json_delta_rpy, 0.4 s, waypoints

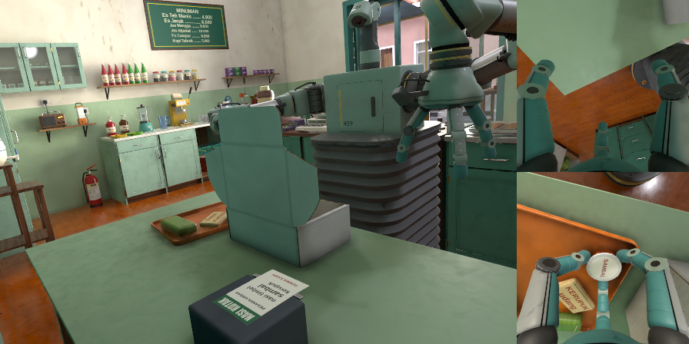R 501 -125 20, 0 0 -100, 36 93 0, 45, tips 0 -29 146, 27 16 147, -27 16 147. L 496 409 203, 0 0 -100, 0 -100 0, 142, tips 0 82 147, 71 -41 147, -71 -41 147. Base. Camera 1125 630 350, -65 -73 -22, -73 68 -11

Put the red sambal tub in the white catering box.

{"right": {"position": {"x": 0.0, "y": 0.0, "z": 25.0}, "grip": 0.19, "thumb": {"thumb_x": 0.0, "thumb_y": 5.9, "thumb_z": -1.6}, "index": {"index_x": -6.6, "index_y": -4.1, "index_z": -2.1}, "middle": {"middle_x": 7.3, "middle_y": -4.2, "middle_z": -2.1}}, "left": {"position": {"x": 0.9, "y": -0.3, "z": 0.5}, "rotation": {"roll": 0.1, "pitch": 0.0, "yaw": 0.0}}, "base": {"forward": -0.1, "left": 0.1, "turn_left": 0.0}}
